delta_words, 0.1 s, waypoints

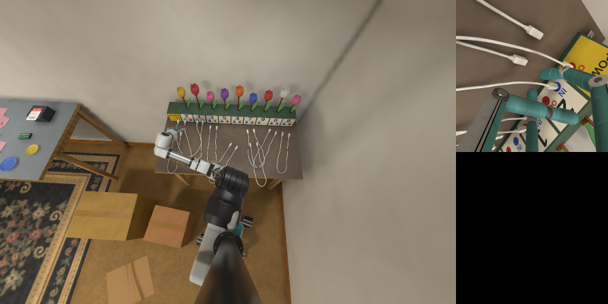R -369 1074 641, 2 76 65, 2 -65 76, 47, tips 0 54 154, 16 9 200, -16 9 199. Base. Head -72 66. Camera 1991, 0 92 40, 100 0 0

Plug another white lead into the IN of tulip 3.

R left 3 near 7 cw 1 close 1t500499499i500501500m500500500 B500499500
